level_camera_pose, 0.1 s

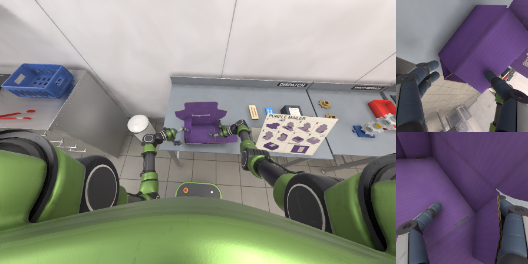R 117 912 495, -64 51 58, 48 -32 82, 76, tips 0 -47 145, 12 46 146, -12 46 147. L -103 838 379, 61 76 22, 54 -60 59, 86, tips 0 52 145, 12 -51 147, -12 -50 147. Base. Camera 944, 0 90 44, 100 0 0
R529728374436551558548468582076t500500500i500500500m500500500 L474709345561576522554440559086t500500500i500500500m500500500 B500500500

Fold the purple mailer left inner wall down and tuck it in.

R529730373437552558548466581061t500506500i500498500m500501500 L479713344563575519554440559099t500508500i500495500m500495500
